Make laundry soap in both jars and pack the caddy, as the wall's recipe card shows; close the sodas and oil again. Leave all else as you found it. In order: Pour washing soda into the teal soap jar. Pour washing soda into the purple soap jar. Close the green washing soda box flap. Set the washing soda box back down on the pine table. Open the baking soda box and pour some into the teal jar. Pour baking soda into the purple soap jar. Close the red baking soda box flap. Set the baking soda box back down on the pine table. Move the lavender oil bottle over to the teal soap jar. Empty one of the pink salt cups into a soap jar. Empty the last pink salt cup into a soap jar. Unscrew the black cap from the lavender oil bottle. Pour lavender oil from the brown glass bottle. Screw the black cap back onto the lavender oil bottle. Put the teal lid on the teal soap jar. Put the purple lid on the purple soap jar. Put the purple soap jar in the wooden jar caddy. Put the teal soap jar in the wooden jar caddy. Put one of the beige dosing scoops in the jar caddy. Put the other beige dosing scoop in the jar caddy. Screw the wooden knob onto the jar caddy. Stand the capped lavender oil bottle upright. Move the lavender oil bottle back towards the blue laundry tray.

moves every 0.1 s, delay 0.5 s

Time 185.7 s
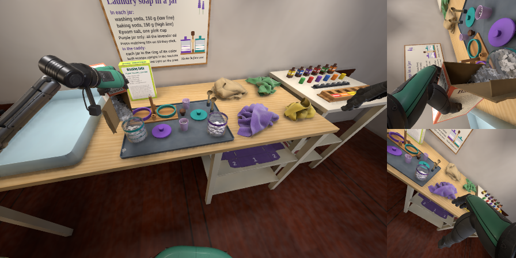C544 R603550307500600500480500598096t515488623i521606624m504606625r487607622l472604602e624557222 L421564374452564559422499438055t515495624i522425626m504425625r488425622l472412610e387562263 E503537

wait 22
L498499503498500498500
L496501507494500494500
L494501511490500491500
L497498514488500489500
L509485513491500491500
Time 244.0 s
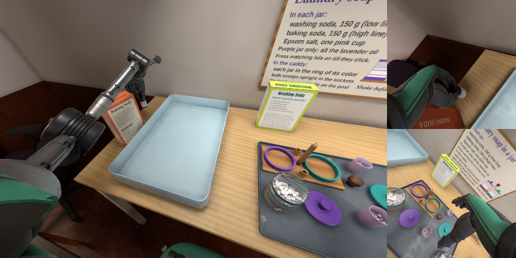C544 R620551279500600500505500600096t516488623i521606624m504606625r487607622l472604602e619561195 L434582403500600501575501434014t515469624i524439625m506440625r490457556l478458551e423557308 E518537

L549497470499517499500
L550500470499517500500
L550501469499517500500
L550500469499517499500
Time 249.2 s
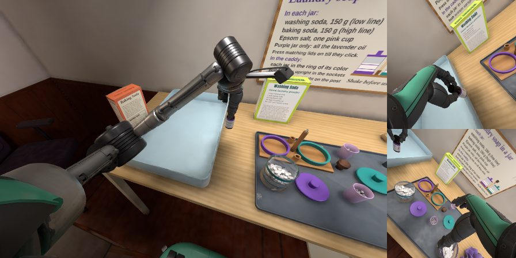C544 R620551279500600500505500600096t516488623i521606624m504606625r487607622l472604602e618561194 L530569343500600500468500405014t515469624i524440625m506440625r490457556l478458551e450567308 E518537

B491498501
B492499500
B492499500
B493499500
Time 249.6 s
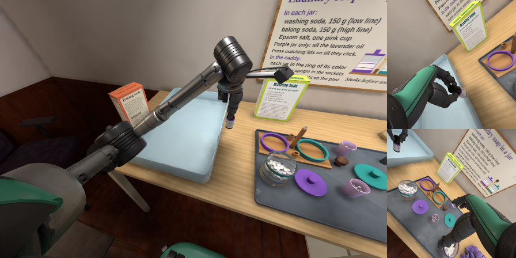C544 R620551279500600500505500600096t516488623i521606624m504606625r487607622l472604602e618561194 L530569343500600500468500405014t515469624i524440625m506440625r490457556l478458551e450567308 E518537

B494499500
B496499500
hold
B499500500
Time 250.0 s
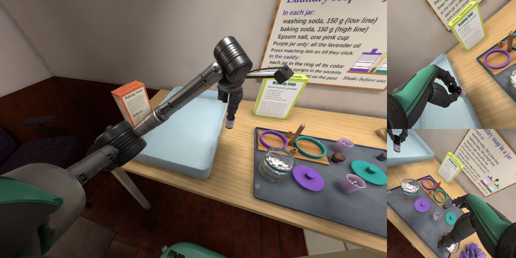C544 R620551279500600500505500600096t516488623i521606624m504606625r487607622l472604602e618561194 L530569343500600500468500405014t515469624i524440625m506440625r490457556l478458551e450567308 E518537

hold
B498500500
B496499501
B494499501
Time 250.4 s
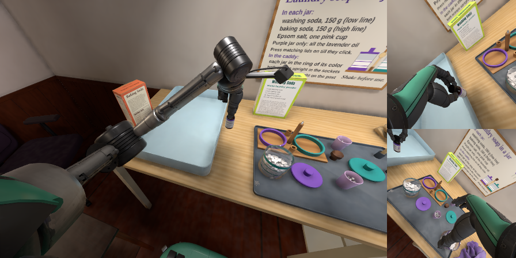C544 R620551279500600500505500600096t516488623i521606624m504606625r487607622l472604602e618561195 L530569343500600500468500405014t516469624i524440625m506440625r490457556l478458551e450567308 E518537

B493499500
B492498500
B491498500
B491498501
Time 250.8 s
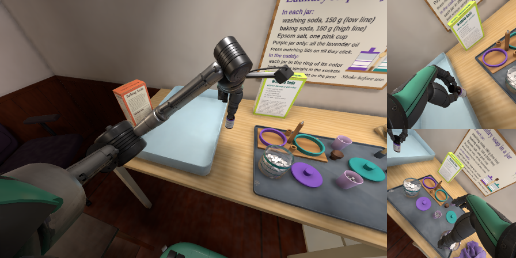C544 R620551279500600500505500600096t516488623i521606624m504606625r487607622l472604602e618561194 L530569342500600500468500405014t516469624i524440625m506440625r490457556l478458551e450567307 E518537

B490499501
B490498500
Lt503487496i498507498 B490498500
B490498500
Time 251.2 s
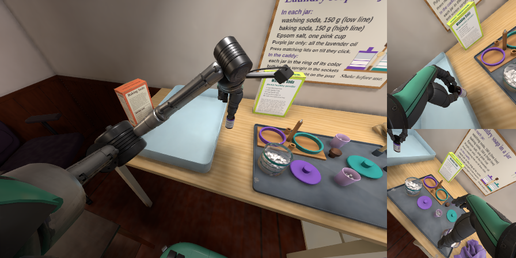C544 R620551279500600500505500600096t516488623i521606624m504606625r487607622l472604602e618561194 L530569343500600500468500405014t516469624i524440625m506440625r490457556l478458551e450567307 E518537

B491499501
B492499500
B493499500
B494499500
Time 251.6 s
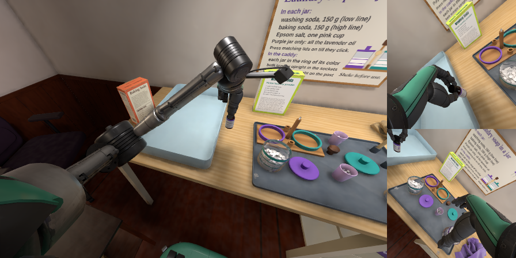C544 R620551279500600500505500600096t516488623i521606624m504606625r487607622l472604602e619561194 L530569343500600500468500405014t516469624i524440625m506440625r490457556l478458551e450567308 E518537

Lt500488496 B496499501
B497499500
hold
hold
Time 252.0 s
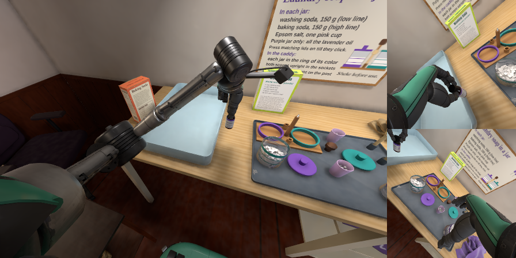C544 R620551279500600500505500600096t516488623i521606624m504606625r487607622l472604602e618561194 L530569343500600500468500405014t517468624i524439625m506441625r490457556l478458551e450567308 E518537

B497500501
B494499501
B492499500
B492498500
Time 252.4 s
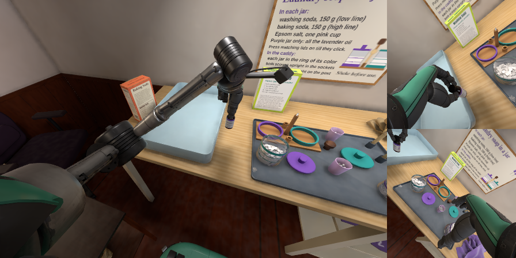C544 R620551279500600500505500600096t516488623i521606624m504606625r487607622l472604602e618561195 L530569343500600500468500405014t517469624i524439625m506441625r490457556l478458551e450567308 E518537

B491498500
Lt499488496m500504499 B491498501
B492499500
B494499500
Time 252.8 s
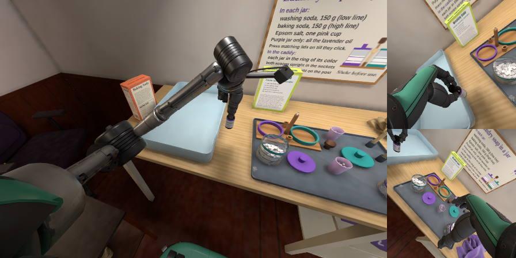C544 R620551279500600500505500600096t516488623i521606624m504606625r487607622l472604602e618561194 L530569342500600500468500405014t517469624i524439625m506441625r490457556l478458551e450567307 E518537

B496499500
hold
hold
hold
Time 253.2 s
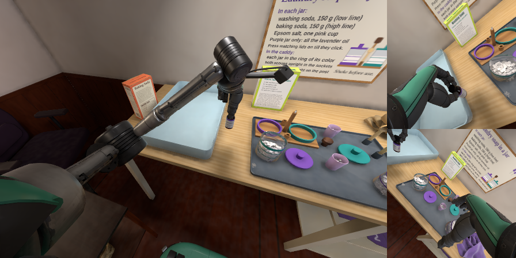C544 R620551279500600500505500600096t516488623i521606624m504606625r487607622l472604602e618561194 L530569343500600500468500405014t516468624i524439625m507440625r490457556l478458551e450567308 E518537

hold
hold
hold
hold
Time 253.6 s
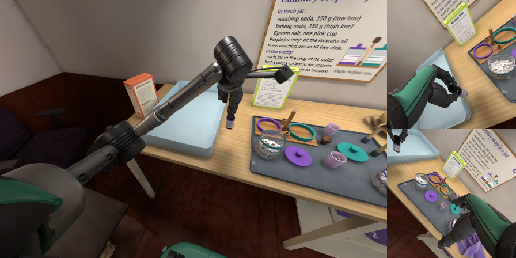C544 R620551279500600500505500600096t516488623i521606624m504606625r487607622l472604602e618561195 L530569343500600500468500405014t515468624i524439625m507440625r490457556l478458551e450567308 E518537

Lm499506497
hold
hold
hold
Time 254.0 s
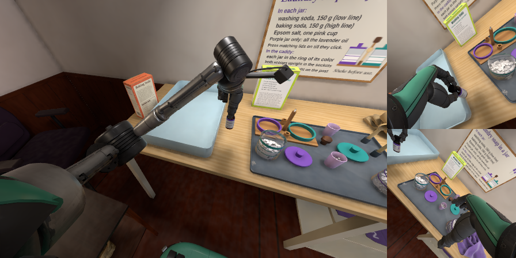C544 R620551279500600500505500600096t516488623i521606624m504606625r487607622l472604602e618561195 L530569343500600500468500405014t515468624i524439625m507440625r490457556l478458551e450567308 E518537

E495500
E474498
E443495
E410492
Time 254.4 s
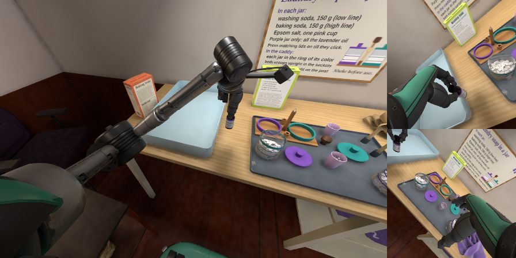C544 R620551279500600500505500600096t516488623i521606624m504606625r487607622l472604602e618561195 L530569343500600500468500405014t515468624i524439625m506440625r490457556l478458551e450567308 E518537

E387489
E380489
E392490
E421492
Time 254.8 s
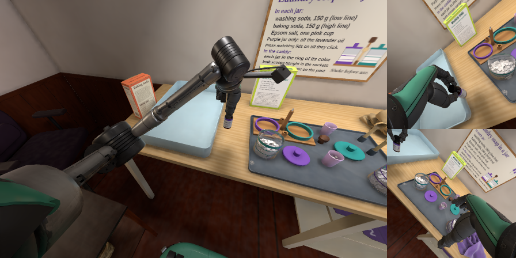C544 R617551285500600500499500600096t516488623i521606624m504606625r487607622l472604602e620561201 L523569344500600500473500404014t515468624i524439625m506440625r490457556l478458551e446567305 E515537

hold
hold
hold
hold
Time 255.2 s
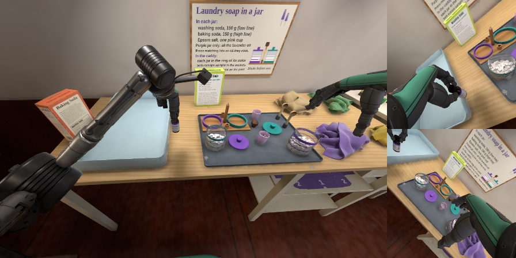C541 R578552331500600500455500589096t516488623i521606624m504606625r487607622l472604602e619562257 L469570342500600500519500402014t515468624i524439625m506440625r490457556l478458551e417568273 E488534

hold
hold
hold
L503507500
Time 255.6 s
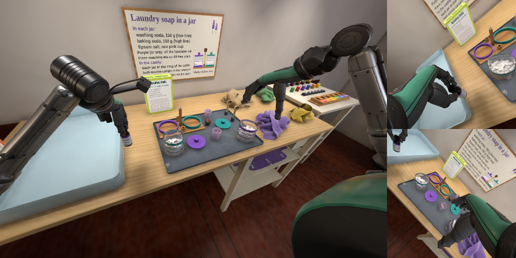C540 R555553344500600500438500578096t516488623i521606624m504606625r487607622l472604602e610563281 L446570333500600500539500408014t515468624i524439625m506440625r490457556l478458551e409568254 E476533

L506516501
L511529501
L515540502
L517546502t501488497i498509497m500504498
L516547501
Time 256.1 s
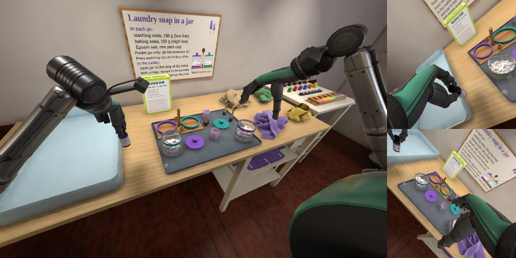C540 R555553345500600500437500578096t516488623i521606624m504606625r487607622l472604602e610563281 L446571333500600500539500408014t515468624i524439625m506440625r490457556l478458551e409569254 E476533

L512543501
L508536500e503511492
L504525500e500506494
L501514500
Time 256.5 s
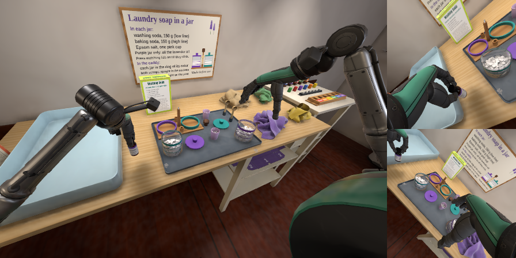C540 R555553345500600500437500578096t516488623i521606624m504606625r487607622l472604602e610563281 L452587334500600500539500408014t515469624i524439625m506440625r490457556l478458551e412576251 E476533

L500506499
hold
hold
hold
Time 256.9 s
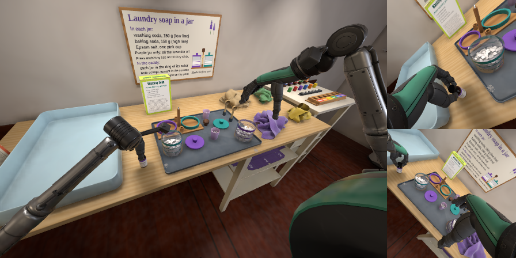C540 R555553345500600500437500578096t516488623i521606624m504606625r487607622l472604602e610563281 L455603334500600500539500408014t515469624i523439625m506440624r490457556l478458551e414581247 E476533

L499500500
L499501500
L500503500
L500504500
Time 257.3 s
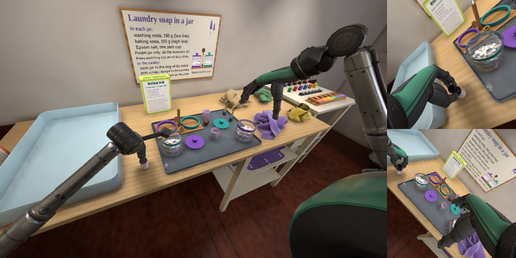C540 R555553345500600500437500578096t516488623i521606624m504606625r487607622l472604602e610563281 L456605334500600500539500408014t515469624i523439625m506440624r490457556l478458551e414582246 E476533

L500505500
L500505500
L500505500
L500499500
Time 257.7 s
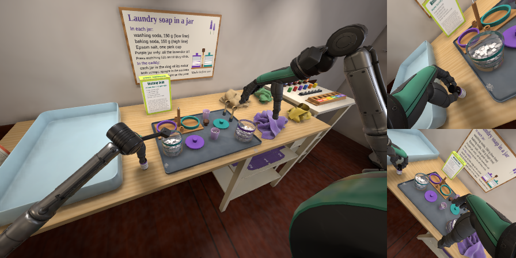C540 R555553345500600500437500578096t516488623i521606624m504606625r487607622l472604602e610563281 L455606334500600500539500408014t515469624i523439625m506440624r490457556l478458551e414582246 E476533

hold
L500500500
hold
hold
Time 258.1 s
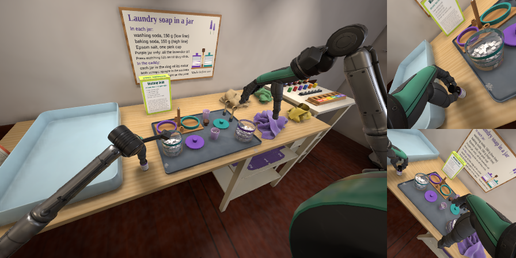C540 R555553345500600500437500578096t516488623i521606624m504606625r487607622l472604602e610563281 L455607334500600500539500408014t515469624i523440625m506441624r490457556l478458551e414583246 E476533

hold
hold
Li499508497m500503499
Ri501500500m501500500r500484501l500495502
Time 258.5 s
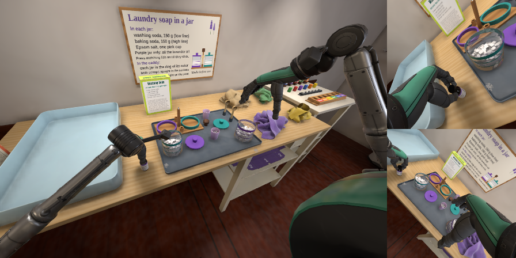C540 R555553345500600500437500578096t516488623i521606624m504606625r487607622l472604602e610563281 L455607334500600500539500408014t515469624i523440625m506441624r490457556l478458551e414583246 E476533

Ri502500500r500456492l502471507
Ri502500500m502500500r502438465l506443491
Rr503454448l507443463
Rl504469455
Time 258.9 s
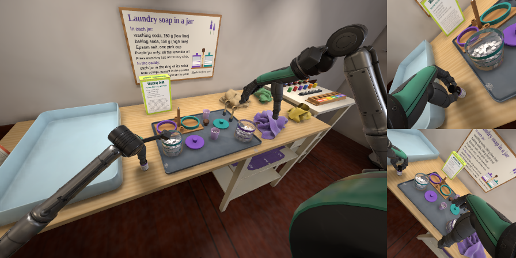C540 R555553345500600500437500578096t516488623i521606624m504606625r487607622l472604602e610563281 L455607334500600500539500408014t515469624i523440625m506441624r490457556l478458551e414583246 E476533

Rl501493468
Rl500500490
Rr500501496l501500495
Rt499502501i500498501
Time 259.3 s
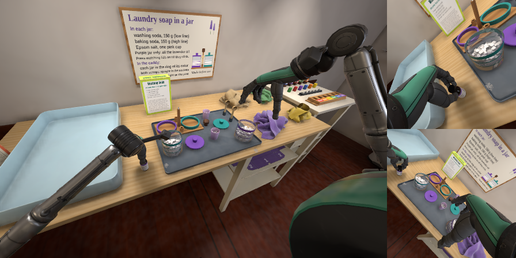C540 R555553345500600500437500578096t516488623i523606624m506606625r489542588l478546593e610563281 L455607334500600500539500408014t515469624i524440625m506441624r490457556l478458551e414583246 E476533

Rt499511501i500491501m500494500r500500497 Lt500494499i499504499m500501500
Rt499517501i500486501m500488500 Lt500501500i500499500m500499500
Ri501488500m500488500
Rt500506500i501490500m500488500 Lt500501500i500498500m500498500
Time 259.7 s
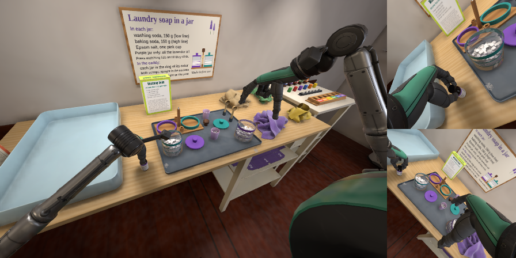C540 R555553345500600500437500578096t516488623i523606624m506606625r490540569l479538562e610563281 L455607334500600500539500408014t515469624i524440625m506441624r490457556l478458551e414583246 E476533

Rt500505500i500496500m500490500 Lt500502500i500498500m500498500
Ri500496500m500495500 Lt500503500i500497500m500496500
Ri499500500m501500500 Lt500506500i500493500m500492500r500502503l500500502
Rt501509500i500496500m500497500r500500499l500500499 Lr500502506l501502505
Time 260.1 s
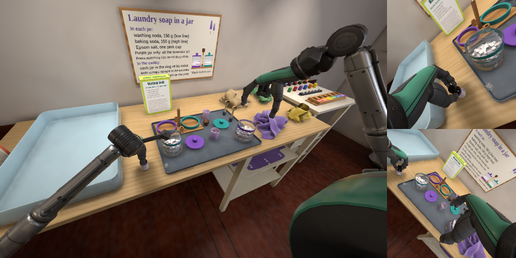C540 R555553345500600500437500578075t515503624i523592626m506596625r490540566l479539559e610563281 L455607334500600500539500408017t515471624i524438625m506439625r490457556l478458551e414583246 E476533

Rt500501500i500501500m500499500r499500500l500500501 Lt500503500r500500505l500501503
Rt500507500i500496500m500495500r500500499l500501500 Li500498500r500500503l500502505
R499503502500503502500t500496500i500500499m500499500r500501500l500500501 L500496500m501499501r500500502l500501504
R499509506500507505500i500500499 L500492500r500500502l501501503
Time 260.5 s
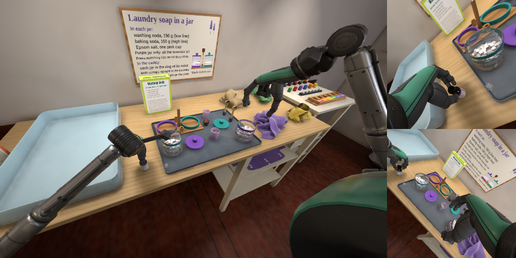C540 R555553345500600500437500578064t515508624i524586626m506587625r490540566l479539559e610563281 L455607334500600500539500408025t515474624i524434625m506435625r490458557l478458552e414583246 E476533

R497518512500513510500i500502500m500501500 L499484499r500500502l501500502
R495527519499521515500m500501500 L498476498r500500502
R494534523499527519500 L491471493
R494538525500529521500 L482471485500501500500r500501501
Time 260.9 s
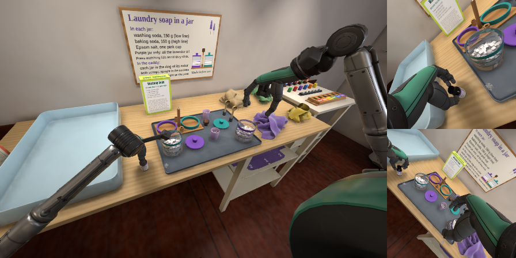C540 R555553345499600500439499579056t515513624i523584625m506584625r490540566l479539559e610563281 L455607334500600500539500408032t515477624i524430625m506430625r490459562l478461558e414582246 E476533

R493540525500530521500 L472474476500503500500r500501501
R492540524500531521500 L464476469500504500500
R491540524500531522500r500499500 L460477466499504500500r500500501e467492469
R491541525500530522500 L460477466499504500500e468489466
